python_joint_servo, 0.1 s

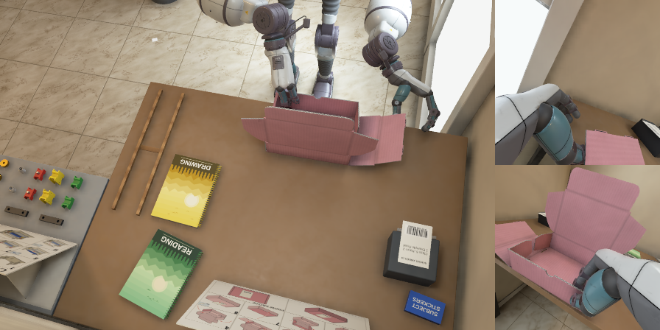R joints 55 29 -71 106 16 -62 70, 632 90 856, 6 25 -97, 98 18 11, 0, tips 23 48 153, 32 66 155, 7 64 153. L joints 5 12 3 105 -46 -55 137, 629 459 834, 88 12 -45, 13 -99 -2, 60, tips 21 -18 153, 30 -98 155, 6 -98 154. Torso joints 544. Base. Camera 1433 285 2087, -39 -20 -90, -28 96 -8
right.servo_j([0.959, 0.499, -1.237, 1.858, 0.281, -1.089, 1.216])
right.gripper.move(0.000)
right.move_thumb(0.023, 0.048, 0.153)
right.move_index(0.032, 0.066, 0.155)
right.move_middle(0.007, 0.064, 0.153)
left.servo_j([0.082, 0.215, 0.045, 1.837, -0.801, -0.966, 2.386])
left.gripper.move(0.060)
left.move_thumb(0.021, -0.018, 0.153)
left.move_index(0.030, -0.098, 0.155)
left.move_middle(0.006, -0.098, 0.154)
torso.move(0.544)
base.move(0.000, 0.000, 0.000)

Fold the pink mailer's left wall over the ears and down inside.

right.servo_j([0.957, 0.499, -1.240, 1.847, 0.285, -1.082, 1.212])
right.move_thumb(0.024, 0.071, 0.144)
right.move_index(0.029, 0.049, 0.148)
right.move_middle(0.007, 0.058, 0.151)
left.servo_j([0.088, 0.213, 0.044, 1.838, -0.800, -0.971, 2.382])
left.move_thumb(0.023, -0.017, 0.153)
